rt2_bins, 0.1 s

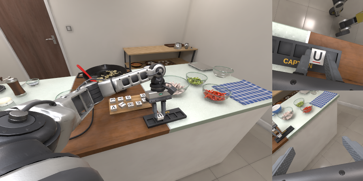R 277 -279 347, 75 33 -57, 38 -92 -4, 110. L 457 235 51, -17 -30 -94, -87 48 0, 31. Base. Head 43 33. Camera 105 61 430, 62 57 -54, 68 -73 0

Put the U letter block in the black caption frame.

0 128 128 128 128 128 128 0 128 128 125 128 128 128 199 128 128 128 128 128
